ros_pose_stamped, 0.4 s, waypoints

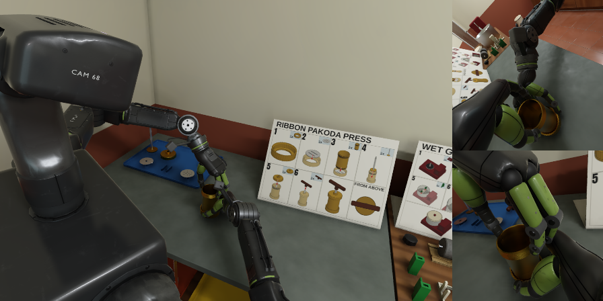R 457 206 20, -29 67 -68, 91 40 1, 59, tips 15 10 125, 24 82 125, 6 87 125, -10 43 56, -22 42 51. L 458 208 97, 0 0 -100, -25 97 0, 54, tips 14 -13 124, 24 -82 125, 6 -82 125, -10 -43 56, -22 -42 51. Base. Camera -16 -346 669, 60 62 -50, 74 -67 5
right_pose: {position: {x: 0.4575, y: 0.2057, z: 0.0200}, orientation: {x: -0.499, y: -0.769, z: -0.222, w: 0.333}}
right_gripper: {position: 0.0589}
right_thumb: {thumb_x: 0.0151, thumb_y: 0.0103, thumb_z: 0.1245}
right_index: {index_x: 0.0240, index_y: 0.0815, index_z: 0.1253}
right_middle: {middle_x: 0.0064, middle_y: 0.0869, middle_z: 0.1255}
right_ring: {ring_x: -0.0101, ring_y: 0.0426, ring_z: 0.0559}
right_little: {little_x: -0.0219, little_y: 0.0420, little_z: 0.0508}
left_pose: {position: {x: 0.4581, y: 0.2082, z: 0.0975}, orientation: {x: -0.125, y: 0.992, z: 0.002, w: 0.001}}
left_gripper: {position: 0.0538}
left_thumb: {thumb_x: 0.0141, thumb_y: -0.0128, thumb_z: 0.1242}
left_index: {index_x: 0.0242, index_y: -0.0817, index_z: 0.1253}
left_middle: {middle_x: 0.0059, middle_y: -0.0816, middle_z: 0.1251}
left_ring: {ring_x: -0.0100, ring_y: -0.0430, ring_z: 0.0557}
left_little: {little_x: -0.0218, little_y: -0.0422, little_z: 0.0508}
base: {forward: 0.0000, left: 0.0000, turn_left: 0.000}

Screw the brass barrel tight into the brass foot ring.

right_pose: {position: {x: 0.4580, y: 0.2058, z: 0.0185}, orientation: {x: -0.501, y: -0.768, z: -0.217, w: 0.335}}
right_gripper: {position: 0.0437}
right_thumb: {thumb_x: 0.0181, thumb_y: 0.0320, thumb_z: 0.1214}
right_index: {index_x: 0.0220, index_y: 0.0754, index_z: 0.1253}
right_middle: {middle_x: 0.0062, middle_y: 0.0744, middle_z: 0.1234}
right_ring: {ring_x: -0.0103, ring_y: 0.0428, ring_z: 0.0556}
right_little: {little_x: -0.0215, little_y: 0.0420, little_z: 0.0508}
left_pose: {position: {x: 0.4563, y: 0.2064, z: 0.0938}, orientation: {x: 0.267, y: 0.964, z: 0.002, w: -0.003}}
left_gripper: {position: 0.0393}
left_thumb: {thumb_x: 0.0171, thumb_y: -0.0479, thumb_z: 0.1153}
left_index: {index_x: 0.0226, index_y: -0.0644, index_z: 0.1231}
left_middle: {middle_x: 0.0058, middle_y: -0.0640, middle_z: 0.1202}
left_ring: {ring_x: -0.0101, ring_y: -0.0433, ring_z: 0.0556}
left_little: {little_x: -0.0214, little_y: -0.0422, little_z: 0.0507}
base: {forward: -0.0002, left: -0.0001, turn_left: 0.000}
